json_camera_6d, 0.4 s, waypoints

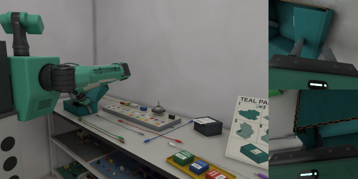R -335 167 1476, 32 81 48, -69 -15 71, 9. L -500 82 1619, 33 94 -7, -61 27 75, 54. Base. Camera 1254, 1 -98 -19
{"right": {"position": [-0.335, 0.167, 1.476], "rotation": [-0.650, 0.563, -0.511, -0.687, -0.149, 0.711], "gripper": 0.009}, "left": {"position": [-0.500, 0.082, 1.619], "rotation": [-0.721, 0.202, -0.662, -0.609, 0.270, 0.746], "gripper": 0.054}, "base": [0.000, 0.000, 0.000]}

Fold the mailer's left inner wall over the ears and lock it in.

{"right": {"position": [-0.335, 0.172, 1.478], "rotation": [-0.645, 0.577, -0.502, -0.687, -0.150, 0.711], "gripper": 0.007}, "left": {"position": [-0.493, 0.104, 1.628], "rotation": [-0.701, 0.362, -0.614, -0.652, 0.025, 0.758], "gripper": 0.041}, "base": [0.000, 0.000, 0.000]}
